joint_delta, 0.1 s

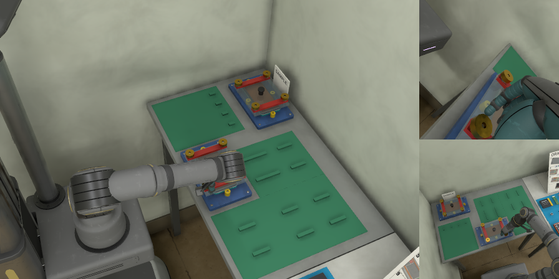R joints -83 -35 -90 115 1 72 -100, 355 -27 860, 0 0 -100, -8 100 0, 23, tips 13 15 104, 13 64 105, 6 36 62. Torso joints 397. Base. Camera 89 -765 1923, 23 62 -75, 94 -35 0

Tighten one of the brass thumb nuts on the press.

R501500501500500500501494t500505500i500496500m500500499 B500500500
